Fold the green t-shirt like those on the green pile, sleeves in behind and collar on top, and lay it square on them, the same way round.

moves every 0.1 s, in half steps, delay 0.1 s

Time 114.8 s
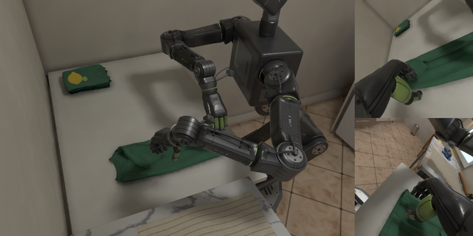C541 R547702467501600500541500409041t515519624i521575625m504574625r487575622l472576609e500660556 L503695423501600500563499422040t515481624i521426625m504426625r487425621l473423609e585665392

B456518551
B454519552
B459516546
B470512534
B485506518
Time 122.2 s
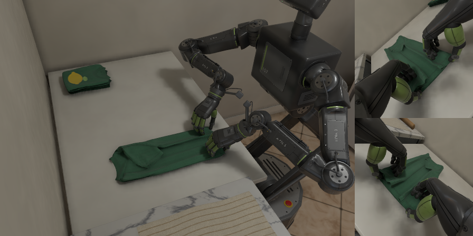C541 R537722483502599486426492433034t515522624i521571625m504571625r487571622l472572609e520680576 L548722456491599511599508506034t515478624i521429625m504429625r487430621l472426609e629688396

Ri500496500m500495500r500495500l500495500 Li500504500m500504500l500505500
Rt499503500i500496500m500495500r500495500l500495500 Lt500496500i500504500r500504500l500505500
R501508502t499498500i500496500m500495500r500495500l500495500 Li500504500m500504500r500505500l500505500
Ri500496500m500495500r500495500l500495500 Lt500496500i500504500l500505500
Ri500496500m500495500r500495500l500495500 Lt500496500i500504500m500504500r500505500l500505500
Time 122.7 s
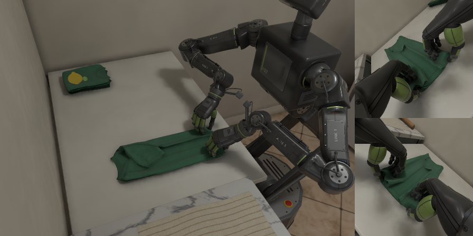C541 R537722483502599486426492433026t516524624i521566625m504565625r487564622l472565609e520680576 L548722456491599511599508506026t515475624i521435625m504432625r487436621l472434609e629688396

Ri500495500m500495500r500495500l500495500 Lt500496500i500504500m500499501r500505500l500506500
Ri500495500m500495500r500495500l500495500 Lt500496500i500505500r500505500l500506500
Ri500495500m500495500r500495500l501494500 Lt500496500i500505500r500505500l500506500
Ri500495500m500494500r500494500l501494500 Lt500496500i500505500r500505500l500506500
Ri500495500m500494500r500494500l500494500 Lt500496500i500505500r500505500l500506500
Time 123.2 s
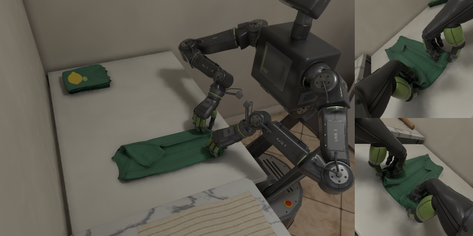C541 R537722482502599485426491433021t515523624i521559625m504559626r487556622l472557609e520680576 L548722456491599511599509506017t516470624i521441626m504433624r487443622l472443609e629688396

Ri500495500m500494500r500494500l500495500 Lt499496500i500506500r500505500l501506500
Ri500495500m500500499r500494500l500495500 Lt499496500i500506500r500506500l501506500
Ri500494500r500495500 Lt499495500i500507499r500506500
Ri500494500m500502500 Lt500495500i500508498r500506500
Ri500494499 Lt500494500i500508498
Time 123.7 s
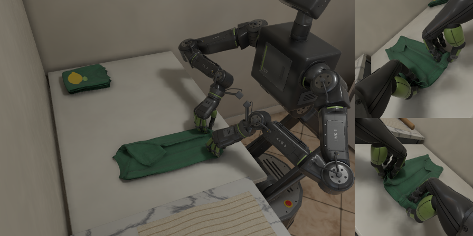C541 R537722482502599485426491433016t515523624i521552626m504556624r487548622l472549609e520680576 L548722456491599511599509506010t515465625i521446626m504434624r487450622l473451610e629688397

Rt501515498i499492497m500497500r501500499l500501500 Lt500494500i500504499
Rt502529492i498487494m500493497r501499499l500500499 Lt500496499r501499499l500499500
Rt504538486i498482491m500490496 Lt501483494i499511496m500504500r501496499l500495500
Rt503534486i498481491m500490496l500499500 Lt503470486i498518492m500508498
Ri498479490 Lt505461480i497523489m500510497
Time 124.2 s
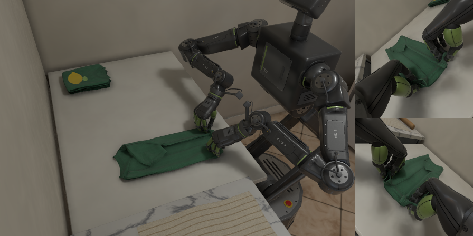C541 R537722482502599486426491433003t516532623i520549625m504551623r488548622l472549608e520680576 L548722456491599512599509506006t515463625i521449626m504435624r488450621l473449609e629688396

Rt503533485i498478489m501491497
Rt503534484m501491496
Rt503535484m501490496
hold
Rt503536484
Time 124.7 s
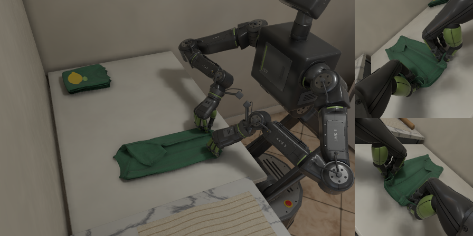C541 R537722482502599485426491433002t516532624i521549625m502549624r488547621l472549609e520680576 L548722456491599512599509506001t515460624i522447626m504439623r488449621l473447610e629688397

Rm503490496
hold
Rt503536483
hold
Rm501490495
hold
hold
Rt503537483
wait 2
R496498501 L498494499
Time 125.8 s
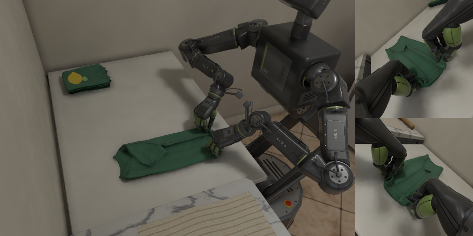C541 R537722483501599485426491433001t517533624i522549625m503548625r488547621l472549609e520680576 L548722456491599512599509506001t515460624i522447626m504439623r488449621l473447610e629688397

R489486499 L493482496
R484476496m502489495 L486474495t505465481i496525488m501506498r500501500l500501500
R484468496 L486470495
R483466496 L484466494
R480464495t503537482 L482464494
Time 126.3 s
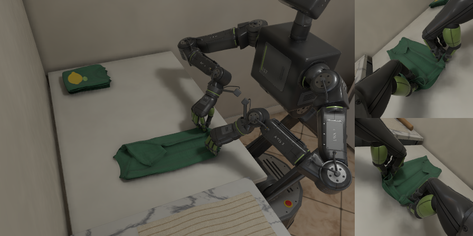C541 R534717481502599486426492433001t517533624i522550625m502547625r488547621l472549609e519677576 L545717455492599512600508506000t513457623i522447626m504439624r488449621l473447610e626687396

R476462494 L479462491
R473462492498502499500e492472502 L477462490
R471462491 L474462488502498501500
R469462492498502501500 L470460487
R468462490496504499500 L467462486502498501500
